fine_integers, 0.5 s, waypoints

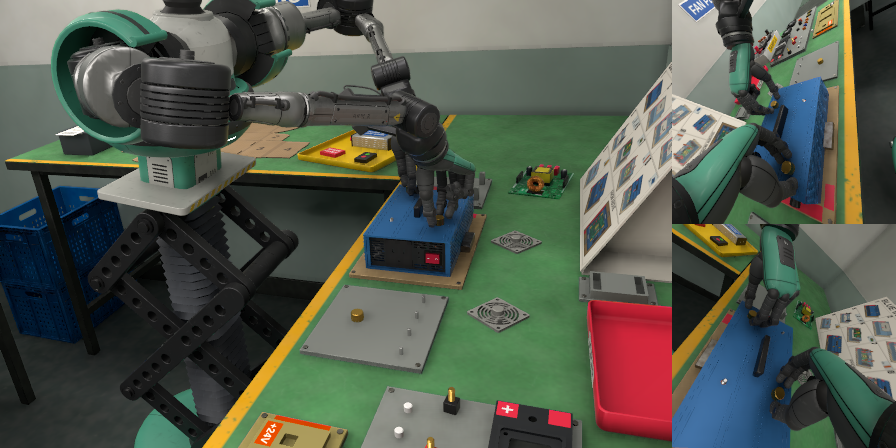R 495 -29 91, 0 -1 -100, 30 95 -1, 27, tips 16 26 125, 23 67 125, 6 67 126, -10 40 66, -21 39 59. L 413 112 87, 0 2 -100, -61 79 1, 27, tips 15 -25 124, 24 -68 125, 7 -68 125, -10 -40 66, -21 -39 59. Base. Camera 670 -931 492, -34 85 -41, 94 34 -8
49499,-2852,9052,4727,31016,-216,2682,1557,2558,12466,2349,6733,12539,609,6747,12551,-968,4047,6577,-2133,3927,5928,41297,11163,8741,-10169,29629,264,2741,1535,-2549,12422,2377,-6804,12547,651,-6775,12514,-971,-4009,6570,-2138,-3949,5949,0,0,0

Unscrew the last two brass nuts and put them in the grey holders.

49395,-2821,8976,16073,26942,-149,2675,1524,2512,12465,2372,6777,12588,599,6813,12539,-969,4044,6608,-2090,3952,5846,41525,11211,8701,1744,31310,160,2729,1525,-2563,12421,2393,-6745,12560,650,-6767,12516,-973,-4016,6586,-2092,-3953,5962,-5,-2,1
